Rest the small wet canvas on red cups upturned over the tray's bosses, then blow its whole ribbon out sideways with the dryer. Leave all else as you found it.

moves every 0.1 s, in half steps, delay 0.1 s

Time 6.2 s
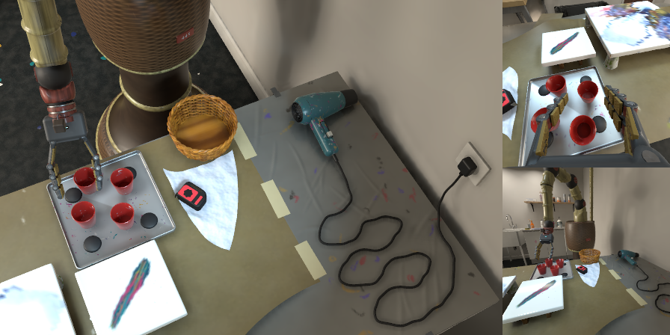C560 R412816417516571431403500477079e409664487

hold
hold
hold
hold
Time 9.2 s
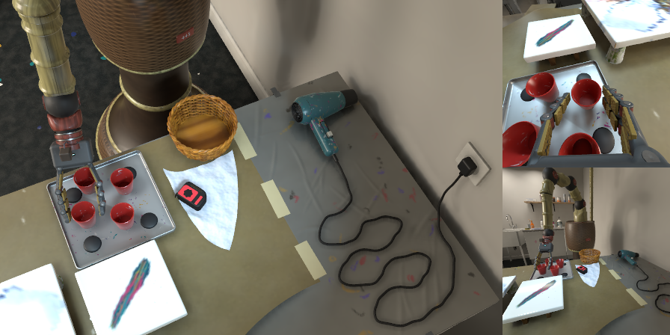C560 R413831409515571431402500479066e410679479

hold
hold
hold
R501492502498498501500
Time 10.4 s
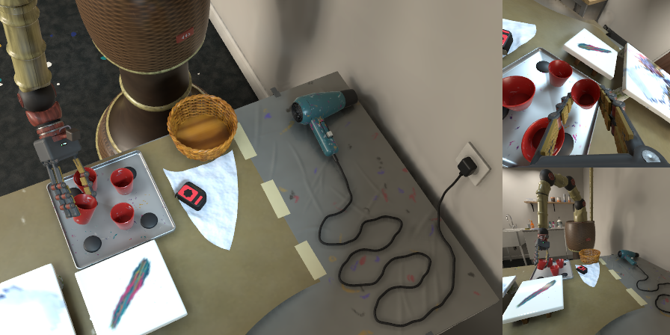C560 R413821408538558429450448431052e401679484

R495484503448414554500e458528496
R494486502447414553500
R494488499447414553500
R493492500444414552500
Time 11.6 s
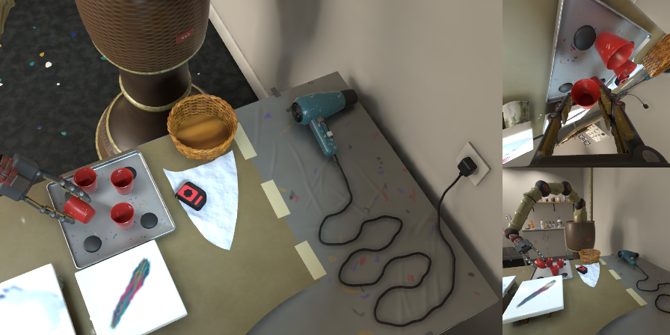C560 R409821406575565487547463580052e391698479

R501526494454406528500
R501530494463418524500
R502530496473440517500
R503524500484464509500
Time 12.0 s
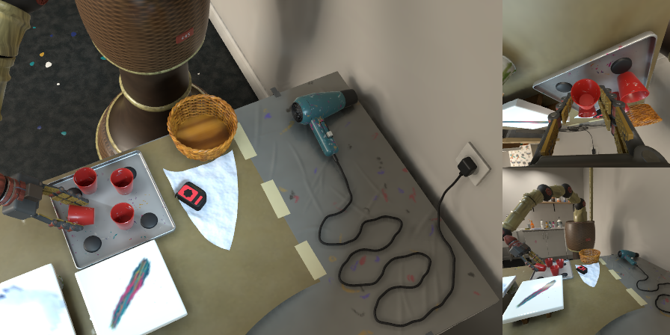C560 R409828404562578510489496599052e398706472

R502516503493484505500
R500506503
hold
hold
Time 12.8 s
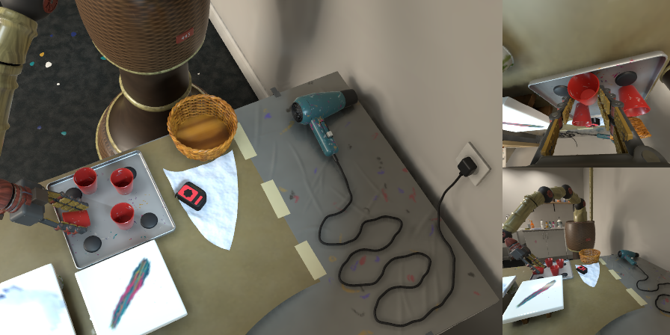C560 R409831404558580513478500598050e401710470

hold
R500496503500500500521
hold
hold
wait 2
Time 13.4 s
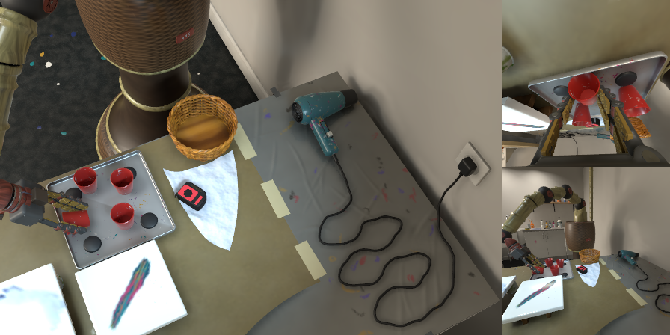C560 R409832404558580513478500598050e401710470

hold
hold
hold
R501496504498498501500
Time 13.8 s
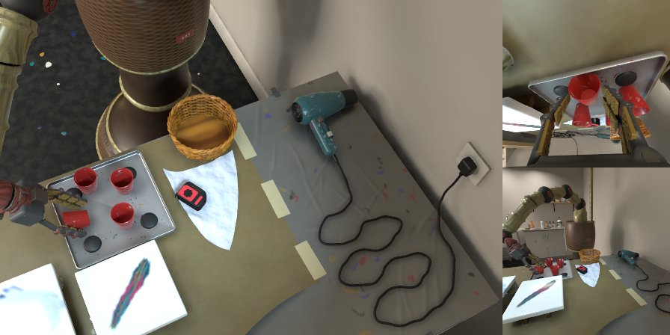C560 R409832404558580513478500598071e401710470

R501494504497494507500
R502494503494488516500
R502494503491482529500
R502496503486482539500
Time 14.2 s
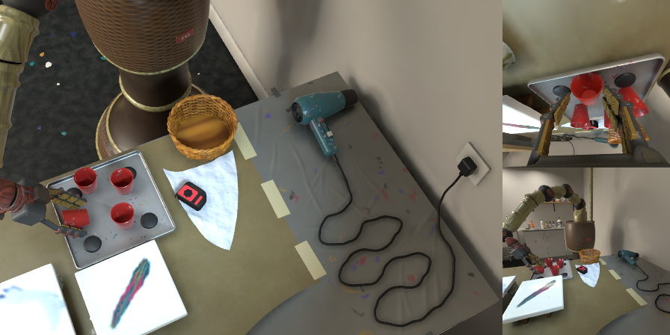C560 R409831404553584514473500596071e403707470

R501494502485488548500
R502494503483494552500
R501494504481496553500
R500496503480498551500
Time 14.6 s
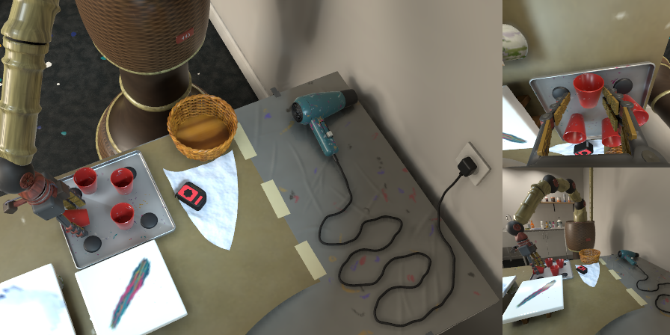C560 R409832404522597508464500593071e415691472

R501496502480500548500
R503498500481502546500
R503498500483500542500
R502498503485500538500
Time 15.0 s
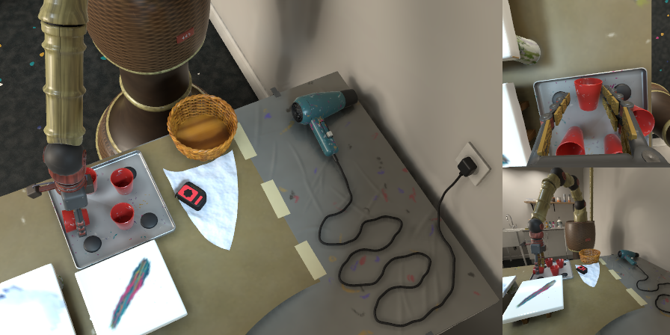C560 R409832404486599494463500593071e429683475

R501498504485502538500
R500498503485502540500
R501498502483500544500
R501498502481500546500
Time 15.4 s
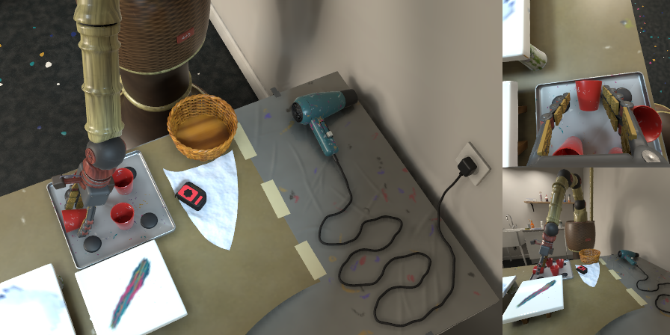C560 R409832404459590484463500593071e439686480

R501500502480502548500
R500500503481502546500
R500498503484500536500
R500496503489500523500
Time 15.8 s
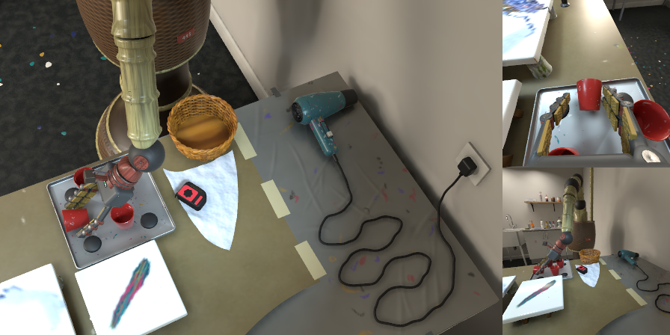C560 R410833404432569474463499593071e450699483

hold
R500496503498500504500
R500496503498500501500
hold
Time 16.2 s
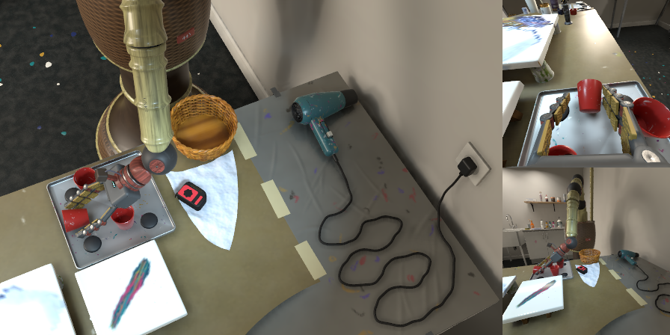C560 R410833404426560471463500593071e453704483

hold
R500496510
R499496516
R499496513
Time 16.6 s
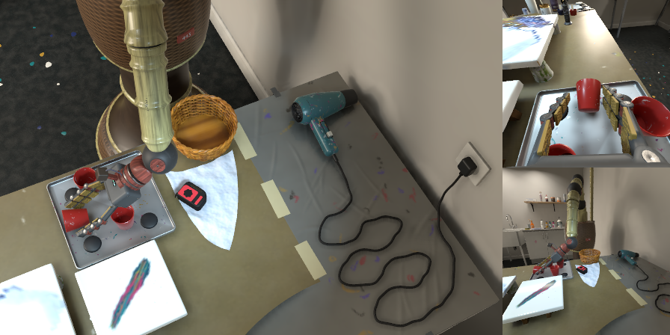C560 R410833405426560471463500593071e453704484

hold
hold
R500496503
hold
hold
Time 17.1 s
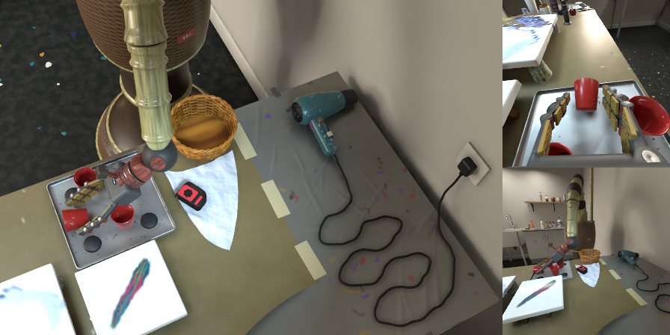C560 R410833406426560471463500593071e453704484

hold
R501494504
hold
R500496503
hold
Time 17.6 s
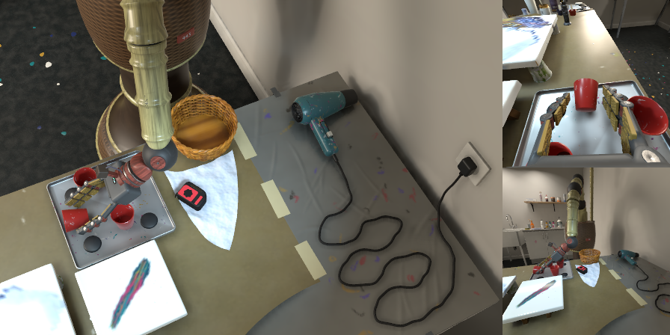C560 R410832406426560471463500593071e453703484

hold
R500496503500500500473
hold
hold
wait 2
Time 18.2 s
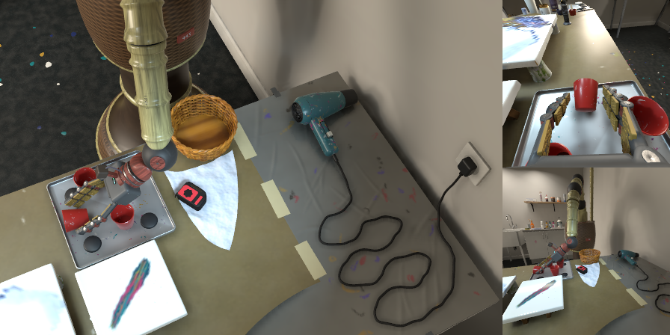C560 R410833406426560471463500593070e453703484

hold
hold
hold
hold
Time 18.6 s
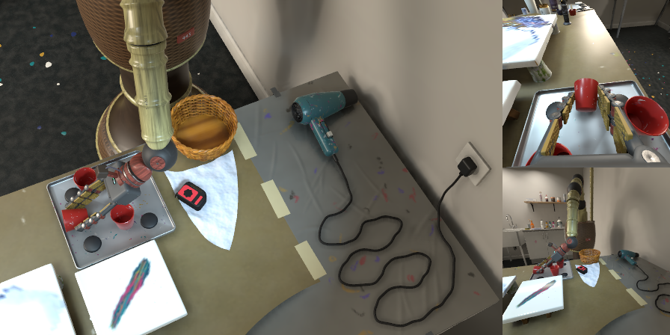C560 R410833406426560471463500593049e453703484

hold
R501490502
R501482502502502499500
R500472497508512494500
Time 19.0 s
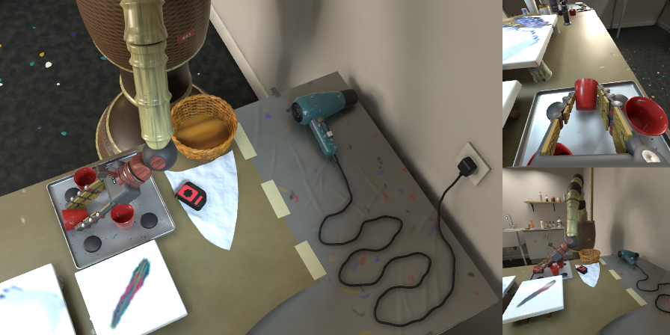C560 R410832406426560471463500593048e453703484

R503464490517524490500
R507464483526536481500
R509472479533546471500
R509478479537548459500
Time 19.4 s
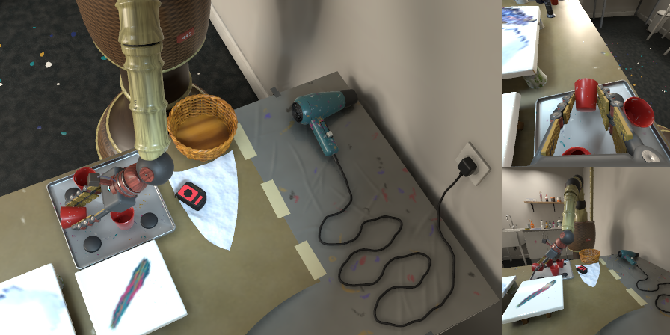C560 R411826403429570495483489598048e453699478

R509482479534546451500
R509484481525542443500
R507486483518538436500
R506488484508536433500
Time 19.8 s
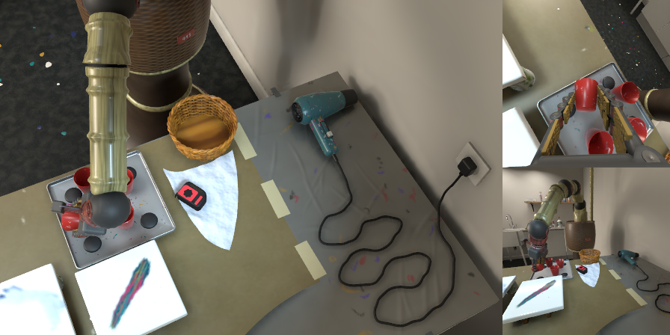C560 R413823398464587532507468594048e442704466

R505492487499534430500
R506494488489530429500
R506496488477530430500
R507502490466530431500e412508536
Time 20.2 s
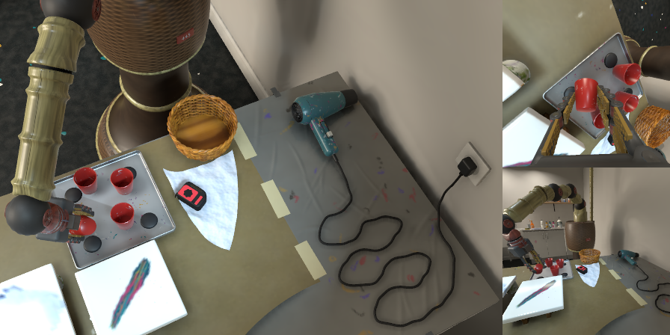C560 R414822394518593532512466593048e423709464

R506504491456530435500e421506551
R507506493453530445500
R507510493453528455500
R505518497463522470500
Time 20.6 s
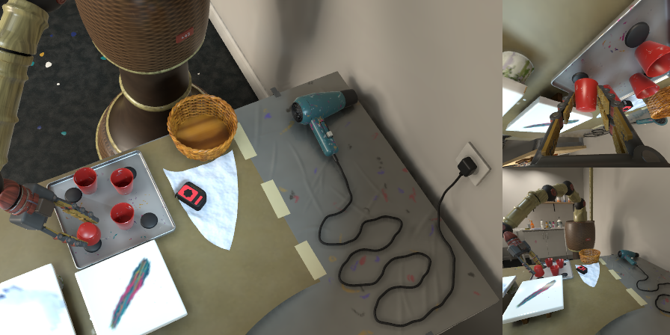C560 R415824392557582501520485597048e406707474

R502516499477514485500
R499508498488506494500
R500502503
hold
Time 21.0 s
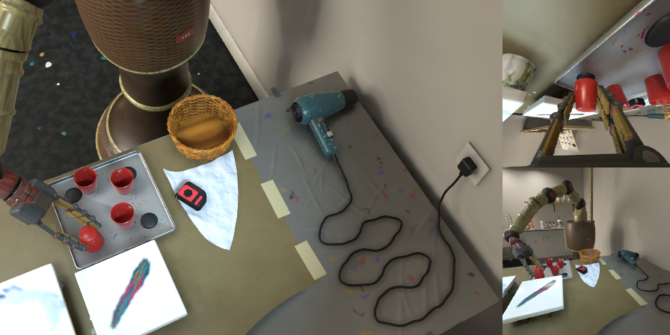C560 R416828391568571479530500595048e402710479

hold
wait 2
R502496503
hold
R502496503
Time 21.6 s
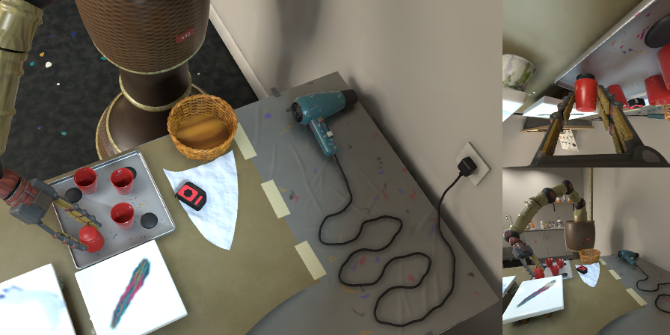C560 R416828391568571479530500595048e402710479

hold
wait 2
R500500503496500498500
R498504504493500497500
R498508504
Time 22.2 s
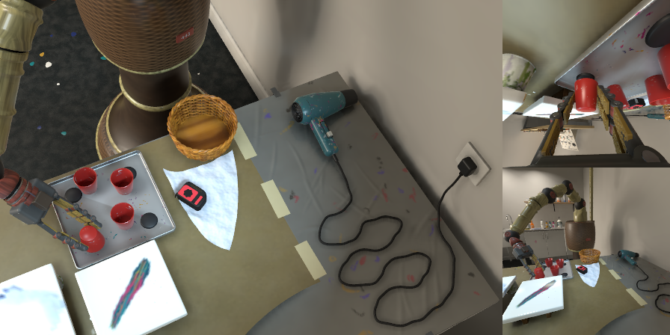C560 R416828391568570479530500595048e402710479

R497506502496500498500
R498506501497500500500
R500504503
hold
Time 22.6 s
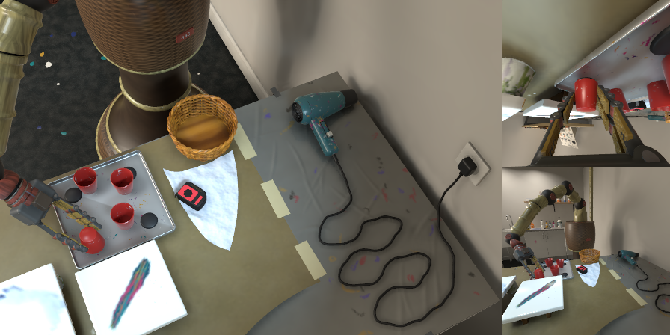C560 R416831391569568476530503595048e401713479

R501498504
hold
hold
R500496503500500500530
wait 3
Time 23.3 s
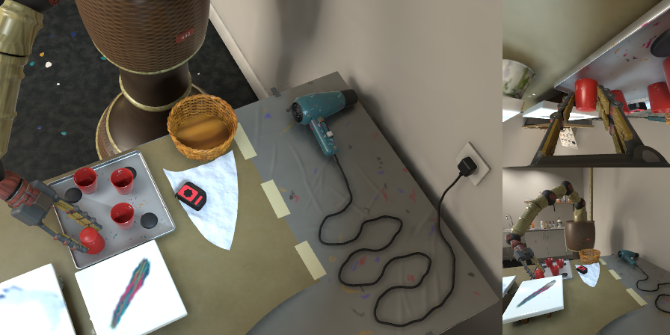C560 R416831392569569476530503595048e401713479

hold
hold
hold
hold
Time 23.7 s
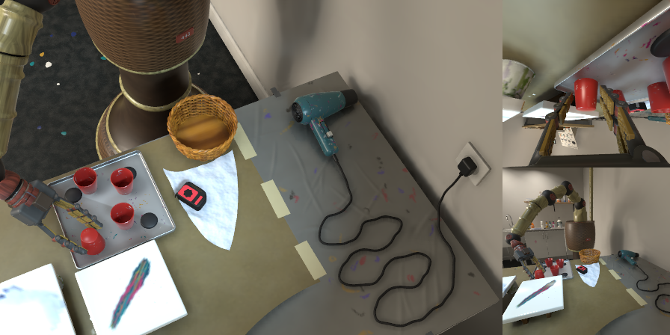C560 R416831392569569476530503595063e401713479

hold
hold
R500490503
R495482503
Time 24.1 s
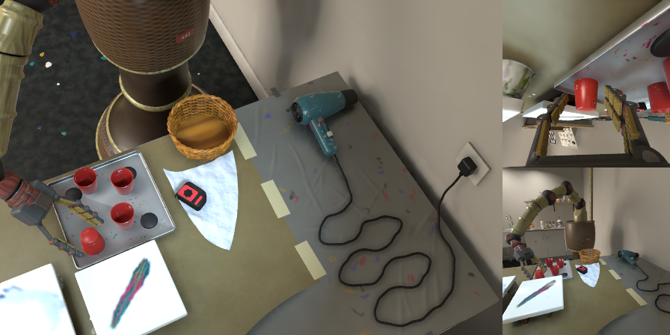C560 R416831392569569476530503595078e401713479

R487466507500502500500
R483452510502504499500
R482444513510516493500
R486448518524532485500
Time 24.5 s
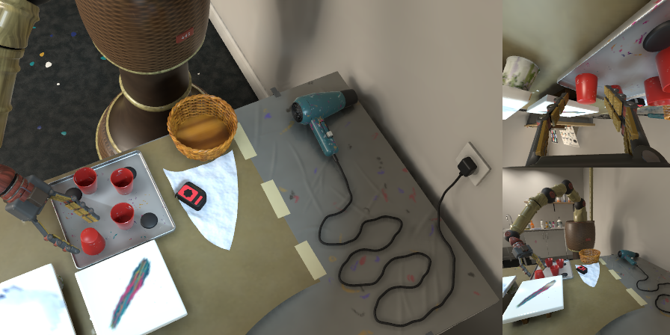C560 R413825392568569475532503595078e400708481

R490456520540552477500
R494464526551568468500
R495474538558578464500
R495476548560580460500
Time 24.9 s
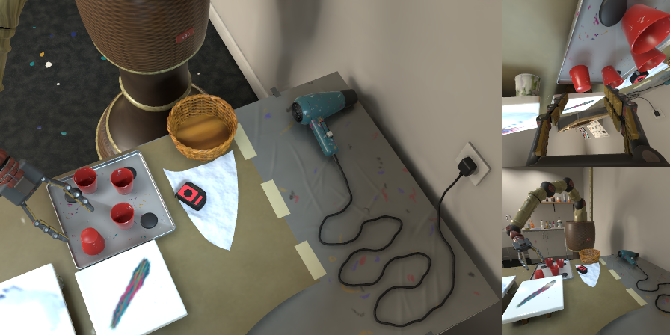C560 R411816396569565468562471573078e398697485

R493478556561578459500
R493482562560578457500
R492484565559578455500
R492488567559578455500
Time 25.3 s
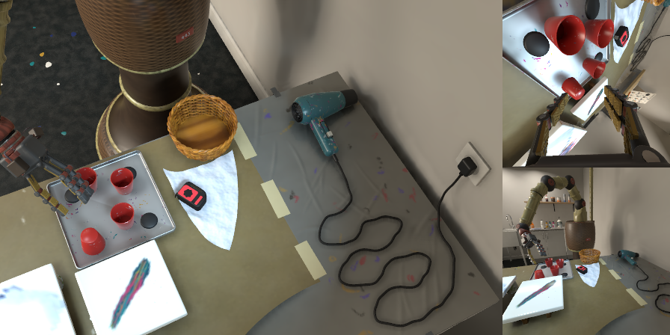C560 R410813406566562457573434516078e396684492

R493490566558576454500
R493494566557576452500
R495500565556578450500
R494502561556578450500
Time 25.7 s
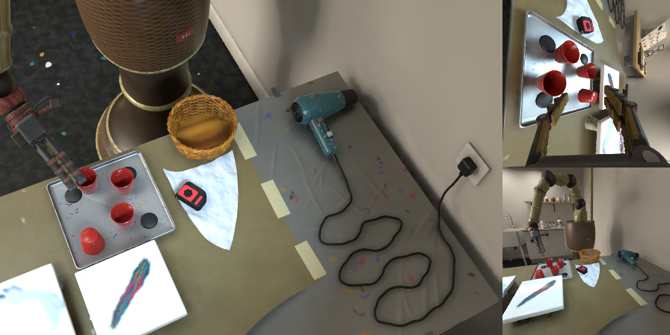C560 R408811422557562446528424441078e395674499

R495504555553578450500
R495508548552578448500
R496512540550576450500
R497514530547574452500
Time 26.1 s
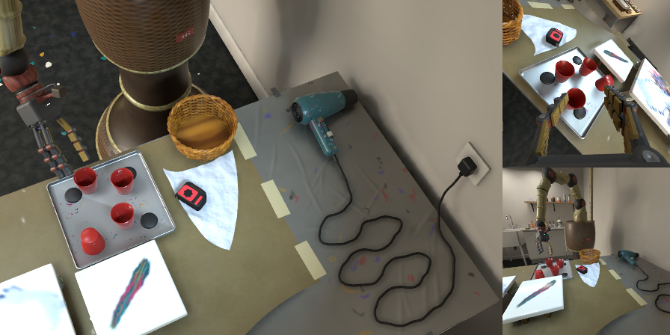C560 R407812434547565441459457420078e394668502

R498514521538564460500
R499510513527546473500
R500504507516526484500
hold
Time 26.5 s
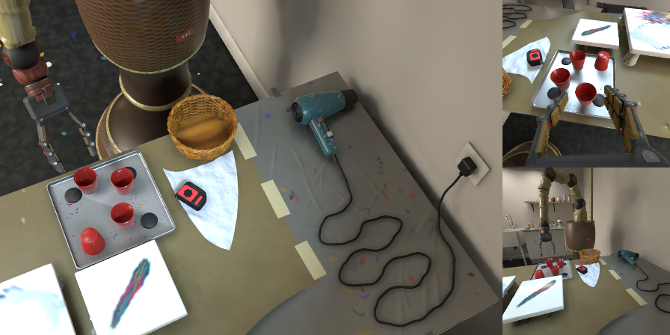C560 R406816438539570440420494441078e395666501

hold
hold
hold
R503506500
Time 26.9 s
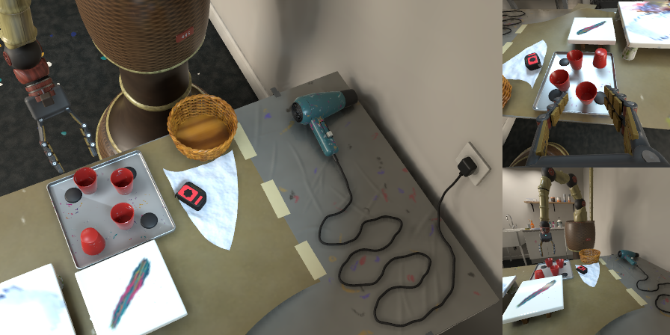C560 R406816438538571440416500446078e395666501

R505520497
R509536489
R511544485
R513544483
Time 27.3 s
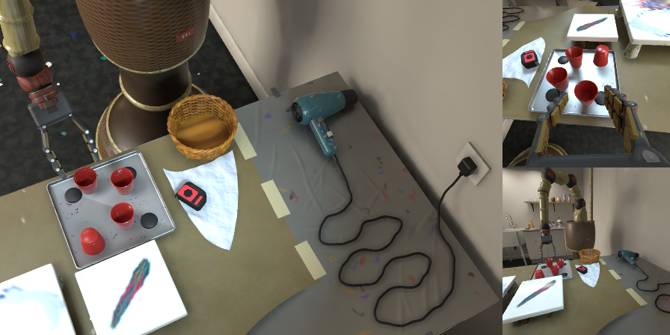C560 R407822436538571440416500446078e395671499

R514536485
R511524487
R505512494
R502502499
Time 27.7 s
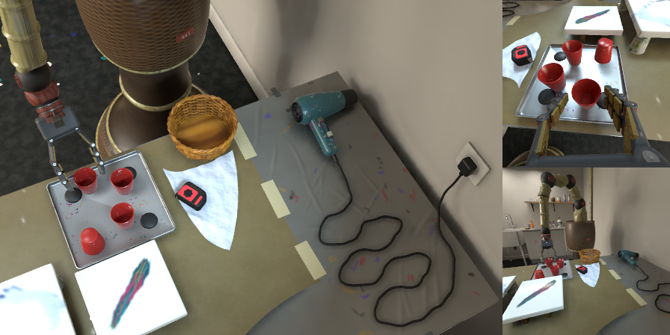C560 R410830432538571440416500446078e396679494

hold
hold
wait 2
R500498500
hold
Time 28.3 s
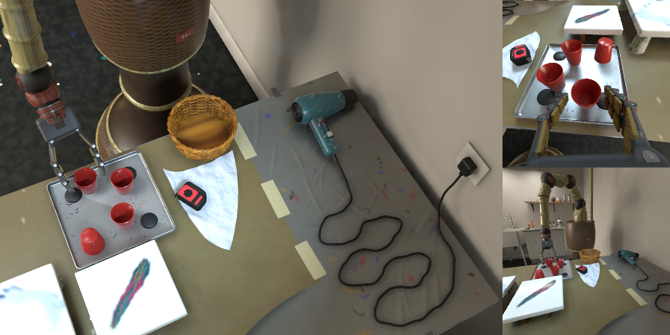C560 R410831432538571440416500446078e396680494

hold
R500496503
hold
R500496503500500500471
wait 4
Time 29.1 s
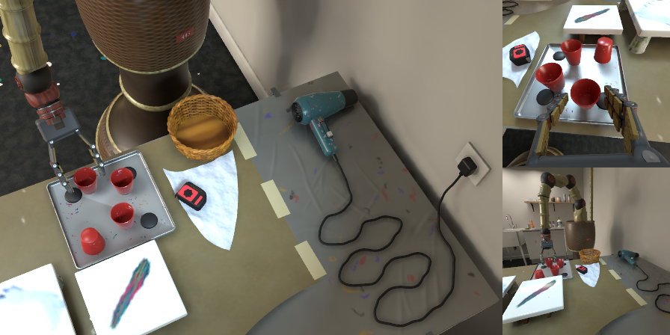C560 R410831432538571440416500446078e396680493

hold
hold
hold
hold
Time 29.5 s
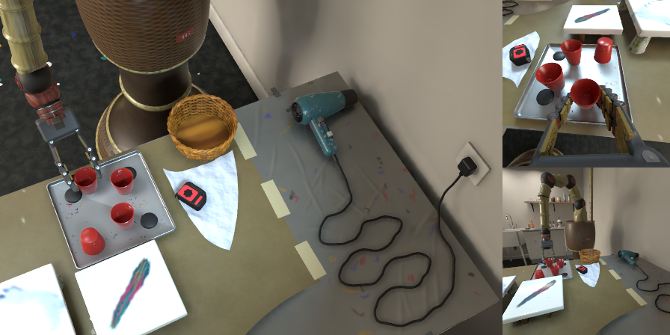C560 R410831432538571440416500446054e396680493

hold
R500494503
R501488502502498499500
R500482500502494496500
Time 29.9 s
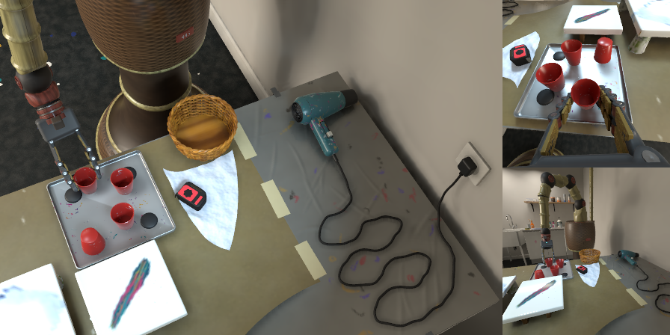C560 R410830432538571440416500446052e396680493

R500476493507484485500
R499474488514474475500
R497478482523464474500
R499484481530460476500
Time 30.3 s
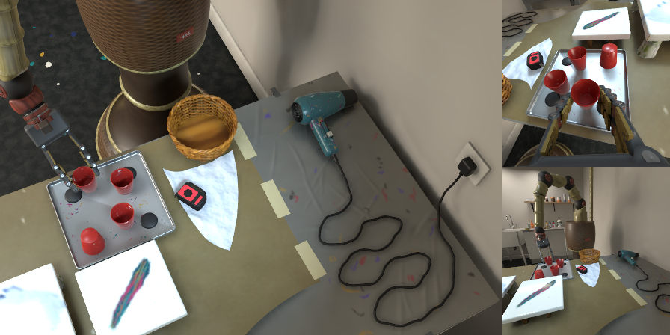C560 R410826430555569452425515435052e391679491

R503488480542458483500
R505490479550458494500
R505494479556460509500
R508494480559462524500
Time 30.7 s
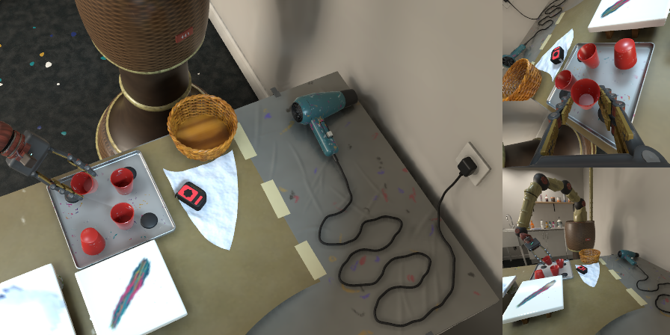C560 R410824425570571495450544426052e390686480

R512496479555466542500
R514498478549470558500
R516502481540478573500
R516506484529482585500
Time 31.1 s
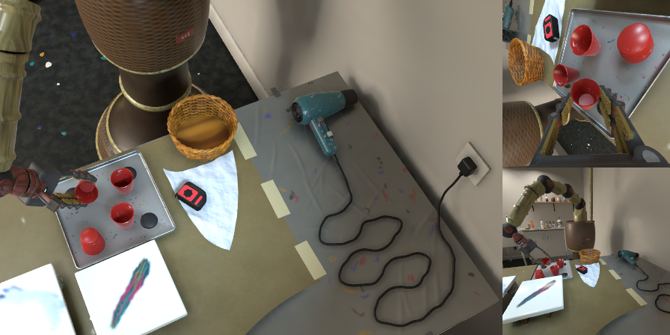C560 R412825420539583540448556435052e406695467

R517508486515488593500
R517512486501490595500
R515516490491492580500
R511520495487494558500
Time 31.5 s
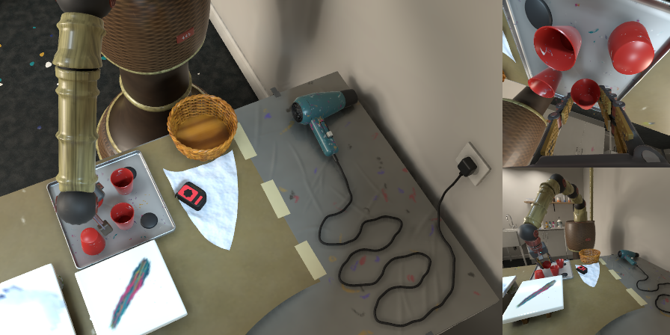C560 R415828416478584549427519434052e432697460

R504518499490498531500
R500514503497500512500
R500506503
hold
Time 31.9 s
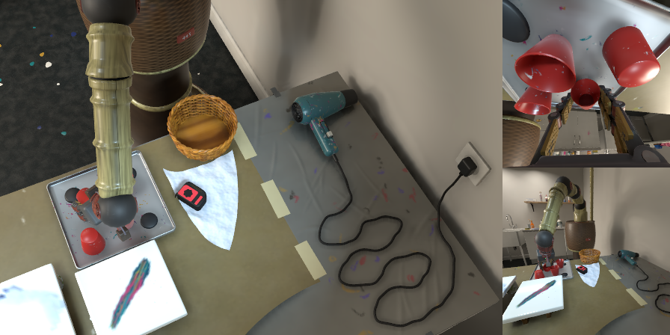C560 R415832415460580545426500433052e443702460

R502496503
hold
hold
hold
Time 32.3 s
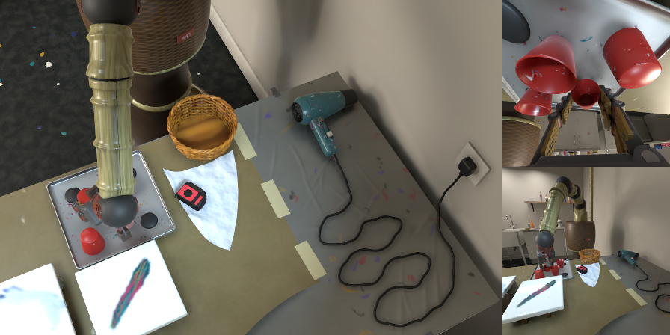C560 R416832415460580545426500433052e443702460

R500496503498500501518
hold
hold
hold
hold
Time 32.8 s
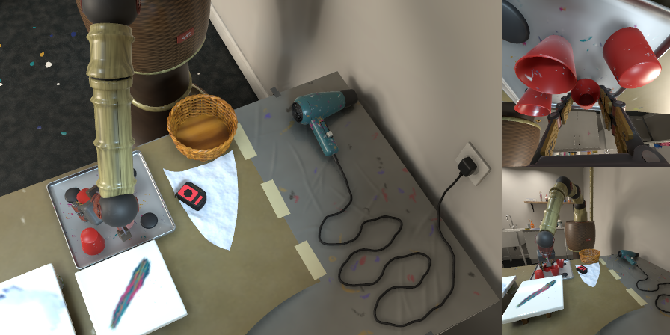C560 R415832415459580544426500433056e443702460

hold
hold
hold
R500496503499500498500
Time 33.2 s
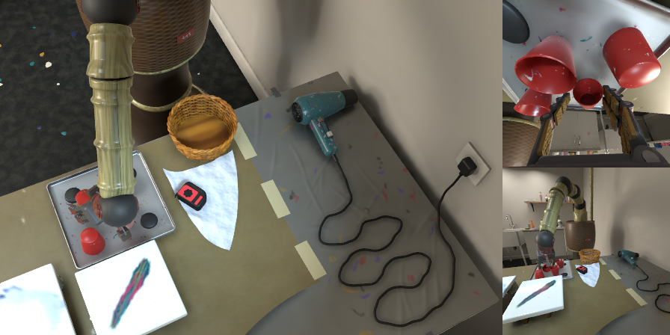C560 R415832415459580544426500433070e443702460

R500496503495500493500
R499494506487500489500
R497490507480500482500
R497488507473498475500
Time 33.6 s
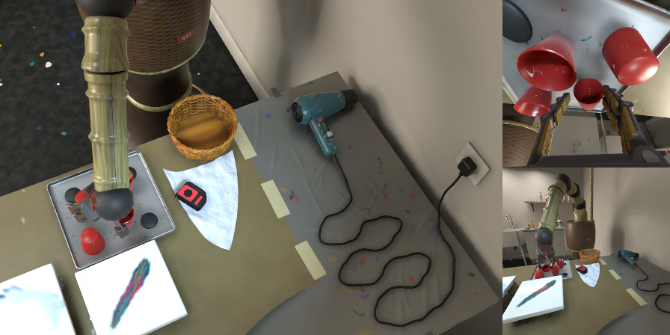C560 R415832416464585539426500432070e441698461

R496490505466500470500
R497490507464500467500
R497492507464500467500
R497494507466500466500
